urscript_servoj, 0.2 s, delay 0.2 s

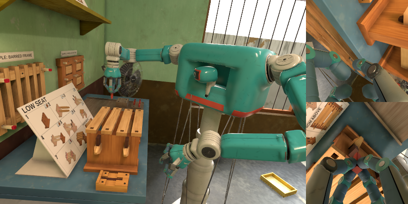R joints 47 70 -39 110 -97 100 86, 419 -365 251, -1 -2 -100, -76 64 -1, 6, tips 0 -10 122, 10 0 122, 0 9 122, -9 0 122. L joints 47 46 -75 100 -106 27 26, 432 69 79, 20 -70 -68, 81 -27 52, 6, tips 0 0 123, 19 0 91, 0 -19 91, -19 0 91. Torso joints 592. Base. Camera 866 456 505, -64 -70 -31, -76 65 10
servoj([0.8266, 1.2263, -0.6722, 1.9185, -1.6859, 1.7497, 1.4924]) # right
rq_move(243) # right
set_thumb([0.000, -0.010, 0.122]) # right
set_index([0.010, 0.000, 0.122]) # right
set_middle([0.000, 0.009, 0.122]) # right
set_ring([-0.009, 0.000, 0.122]) # right
servoj([0.8246, 0.7995, -1.3030, 1.7404, -1.8557, 0.4736, 0.4591]) # left
rq_move(243) # left
set_thumb([0.000, 0.000, 0.123]) # left
set_index([0.019, 0.000, 0.091]) # left
set_middle([0.000, -0.019, 0.091]) # left
set_ring([-0.019, 0.000, 0.091]) # left
set_torso([0.592])
set_base([0.000, 0.000, 0.0000])

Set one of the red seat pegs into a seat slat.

servoj([1.1038, 0.9784, -0.8961, 1.6989, -1.7158, 1.7569, 1.5836]) # right
rq_move(255) # right
set_thumb([0.000, 0.007, 0.112]) # right
set_index([-0.013, 0.000, 0.106]) # right
set_middle([0.000, -0.015, 0.105]) # right
set_ring([0.014, 0.000, 0.106]) # right
servoj([0.8249, 0.7995, -1.3034, 1.7405, -1.8541, 0.4733, 0.4580]) # left
rq_move(244) # left
set_index([0.019, 0.000, 0.092]) # left
set_middle([0.000, -0.020, 0.091]) # left
set_ring([-0.019, 0.000, 0.092]) # left
set_base([0.000, 0.000, -0.0001])
